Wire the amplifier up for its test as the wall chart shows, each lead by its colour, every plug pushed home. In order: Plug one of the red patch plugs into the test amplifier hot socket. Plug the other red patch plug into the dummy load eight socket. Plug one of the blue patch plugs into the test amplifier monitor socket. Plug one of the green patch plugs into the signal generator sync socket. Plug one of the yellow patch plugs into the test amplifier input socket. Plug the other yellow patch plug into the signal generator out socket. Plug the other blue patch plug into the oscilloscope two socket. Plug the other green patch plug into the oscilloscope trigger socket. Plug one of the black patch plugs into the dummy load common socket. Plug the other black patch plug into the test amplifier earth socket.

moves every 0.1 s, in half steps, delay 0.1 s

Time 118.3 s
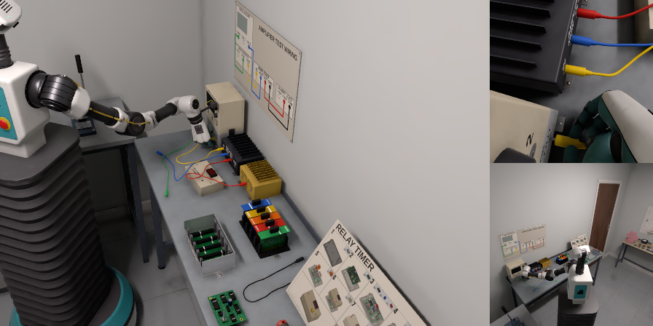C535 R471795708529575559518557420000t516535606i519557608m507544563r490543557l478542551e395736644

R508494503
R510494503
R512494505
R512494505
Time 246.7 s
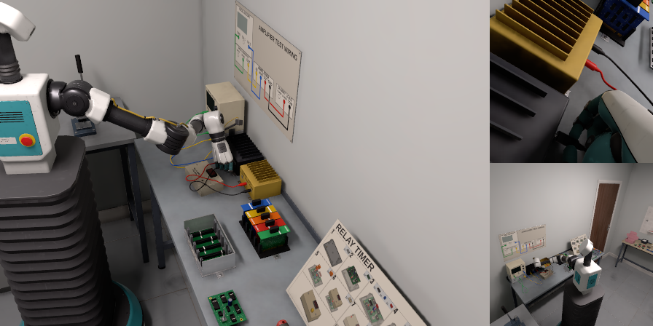C535 R490796653504598520532518407001t517535606i519557607m506545563r490543556l478542551e441722599

R500496500t502512493i502489494m500500501r500500501
R503498501t503518489i504484490
R506498503t503519488i504483489
R507496505
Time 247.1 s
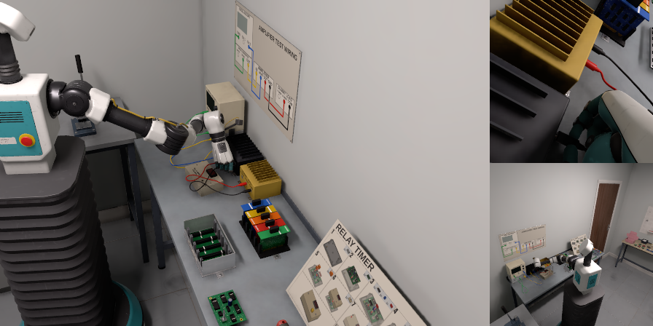C535 R490795653504598520532518407000t517535606i519557607m506545563r490543556l478542551e441722599

R510494506t503518490i504482489m500500499r500500499
R511494508
R514494508
R515494510
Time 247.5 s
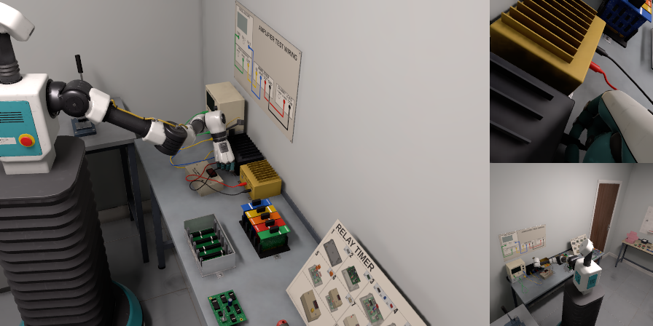C535 R492796654504598520532518407000t516537605i519557607m506545563r490543556l478542551e440724601

R515492510
R515492510
R515492510
hold
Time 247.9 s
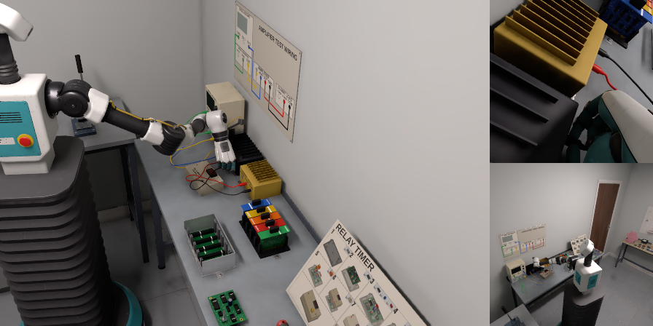C535 R493795655504598520532518407000t515537605i518557608m506545562r490543556l478542551e438725604

hold
R507494508
hold
hold
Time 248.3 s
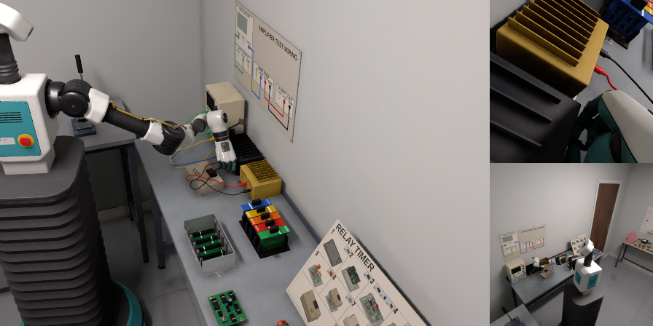C535 R493796655504598520532517407000t514537605i518557608m506545562r490543556l478542551e438726604

R504494503t504513493i503486492
R496496497t501505498i501495498
R495496496t500499500i500501500
R494496497500498500500
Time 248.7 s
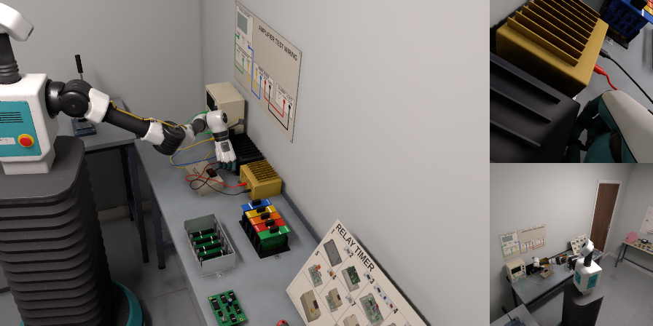C535 R493795655505598520532518407000t514536605i518557608m506545562r490543556l478542551e439725603

R494490497t500498500i500502500
R493480495t500500499i500500499
R491462491499498498500t500493501i499507500m500499502r500499501l500499501
R485448490500496496500t501493502i499507500m500499506r500500503l500498504
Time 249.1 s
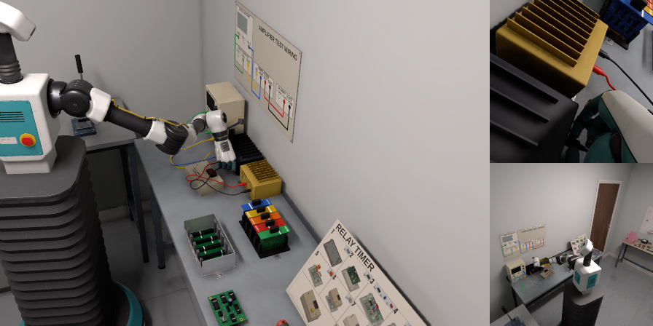C535 R493795654504598520532518407003t514534605i518559608m506545562r490543556l478542551e441722601

R484438495495488487500t502495501m500498507r500499504l500499503
R481436503493480479500m500499507r500498507l501499505
R481444510490472469500t502500500m500500506l501499504
R478454514490468465500t500494500i499505500r500499505l501499504
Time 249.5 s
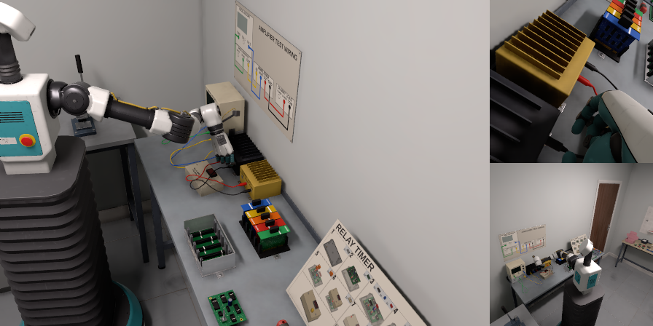C535 R491785654511598518540512409011t516528607i517566608m506543570r490541561l478540555e448707596

R474464512491468462500t499488502i498513501
R472468506492470461500t499488502l500500502
R466472500494470460500t499492501m500500501l500500501
R461470496495468457500
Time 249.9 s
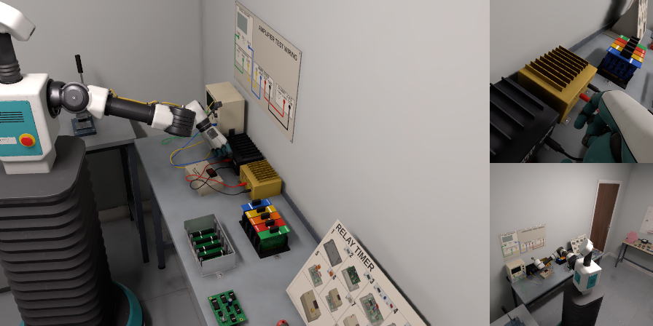C535 R487777656531593517559494419027t516518608i516577609m506543574r490540565l479539559e449704594

R454466491496466454500
R451460486498464454500
R449456482499464455500
R448454480499466455500
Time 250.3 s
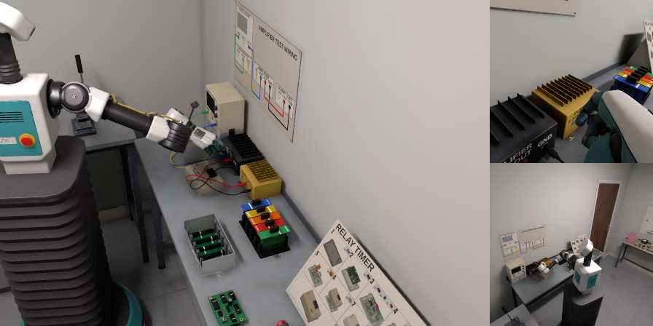C535 R480771655552582524571473434031t515515608i516579609m506543574r490540566l479539560e446713586

R448454480499468457500
R452456478499472460500
R462462484501476468500
R471472488499484478500
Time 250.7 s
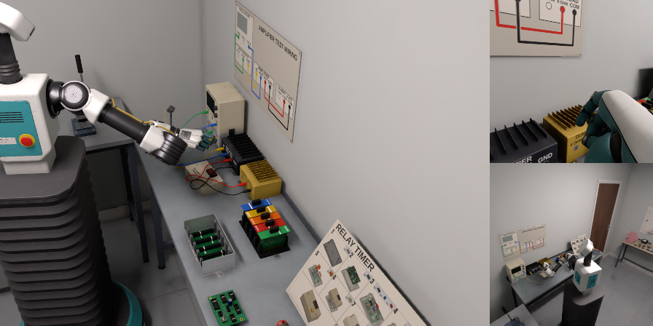C535 R472762652567565536573453450031t515515608i516579609m506543574r490540566l479539560e442719575

R484484495500492487500
hold
hold
hold
